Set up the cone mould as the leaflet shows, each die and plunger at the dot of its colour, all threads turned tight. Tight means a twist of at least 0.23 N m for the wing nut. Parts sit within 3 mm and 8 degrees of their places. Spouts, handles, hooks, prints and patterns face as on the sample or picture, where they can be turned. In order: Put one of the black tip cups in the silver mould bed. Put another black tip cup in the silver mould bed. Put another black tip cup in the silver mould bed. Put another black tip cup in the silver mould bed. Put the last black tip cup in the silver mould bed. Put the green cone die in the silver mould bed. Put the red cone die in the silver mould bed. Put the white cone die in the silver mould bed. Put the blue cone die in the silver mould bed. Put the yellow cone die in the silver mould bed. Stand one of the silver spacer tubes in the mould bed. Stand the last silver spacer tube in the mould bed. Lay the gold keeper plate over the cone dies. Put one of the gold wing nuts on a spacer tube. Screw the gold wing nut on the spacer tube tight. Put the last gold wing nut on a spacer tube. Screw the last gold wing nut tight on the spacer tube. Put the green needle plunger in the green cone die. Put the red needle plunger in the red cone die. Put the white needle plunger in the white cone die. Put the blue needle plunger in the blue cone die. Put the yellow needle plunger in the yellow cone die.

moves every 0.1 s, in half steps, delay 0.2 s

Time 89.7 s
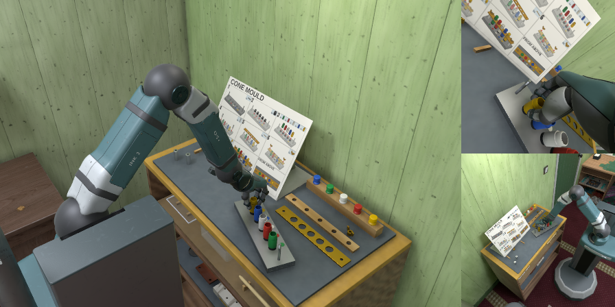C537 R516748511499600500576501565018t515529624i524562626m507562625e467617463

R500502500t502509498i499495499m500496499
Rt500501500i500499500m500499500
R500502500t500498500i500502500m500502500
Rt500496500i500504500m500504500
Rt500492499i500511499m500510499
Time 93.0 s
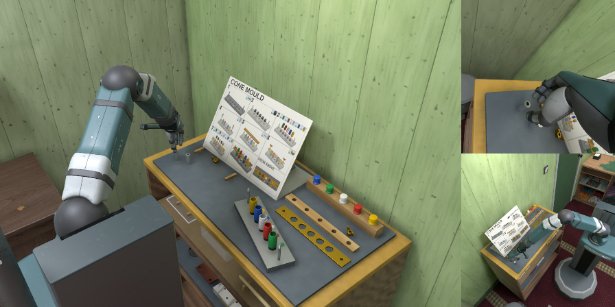C537 R446747587500600500518500598029t515525624i524569626m506568625e433634495

hold
R500504500
R500520500
R502538499t500504500i500494499m500495500
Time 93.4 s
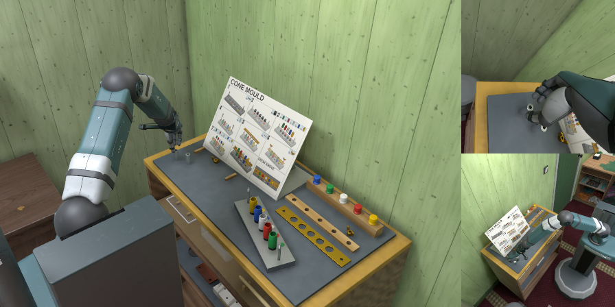C537 R446747588500600500518500598029t515525624i524569626m506568625e433635495

R502546499
R500542500i500494500m500495500
R500526500t500503500i500496500m500495500
Ri500496500m500495500
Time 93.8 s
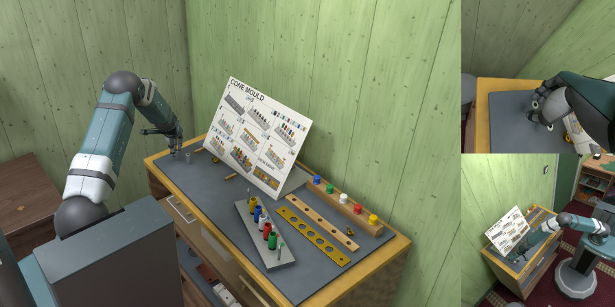C537 R446754588500600500518501598021t515528624i524564625m506564625e434640498

Rt500503500i500495500m500495500
Rt500503500i500496500m500495500
Rt500503500i500495500m500495500
R500496500t500499500i500499500m500499500
